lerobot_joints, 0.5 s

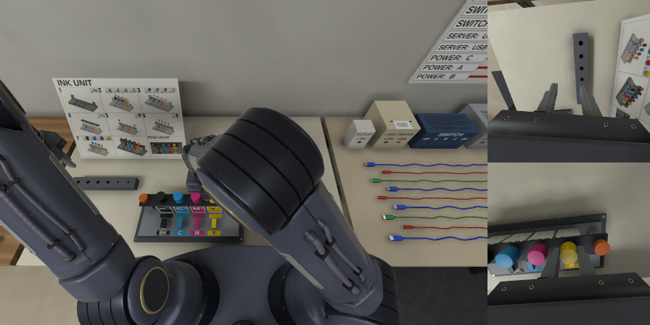R joints -72 56 -33 104 21 42 32, 327 95 909, -1 0 -100, -2 -100 0, 28. L joints 4 29 -51 89 11 56 26, 379 526 973, 0 0 -100, 98 -18 0, 38. Torso joints 542. Base. Head 0 57. Camera 42 2 1545, 54 0 -84, 0 -100 0
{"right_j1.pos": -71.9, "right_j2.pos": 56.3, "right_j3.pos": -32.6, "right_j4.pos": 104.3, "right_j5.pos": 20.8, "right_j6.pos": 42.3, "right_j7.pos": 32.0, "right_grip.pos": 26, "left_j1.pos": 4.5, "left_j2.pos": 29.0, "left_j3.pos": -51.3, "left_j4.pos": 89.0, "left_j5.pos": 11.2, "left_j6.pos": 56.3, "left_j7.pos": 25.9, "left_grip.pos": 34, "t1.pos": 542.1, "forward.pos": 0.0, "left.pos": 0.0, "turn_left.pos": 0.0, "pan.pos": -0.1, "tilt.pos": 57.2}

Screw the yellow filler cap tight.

{"right_j1.pos": -81.5, "right_j2.pos": 63.5, "right_j3.pos": -46.7, "right_j4.pos": 104.1, "right_j5.pos": 39.1, "right_j6.pos": 48.2, "right_j7.pos": 82.5, "right_grip.pos": 21, "left_j1.pos": 4.5, "left_j2.pos": 29.1, "left_j3.pos": -51.3, "left_j4.pos": 89.0, "left_j5.pos": 11.2, "left_j6.pos": 56.2, "left_j7.pos": 25.9, "left_grip.pos": 34, "t1.pos": 542.5, "forward.pos": 0.0, "left.pos": 0.0, "turn_left.pos": 0.0, "pan.pos": -0.1, "tilt.pos": 57.2}
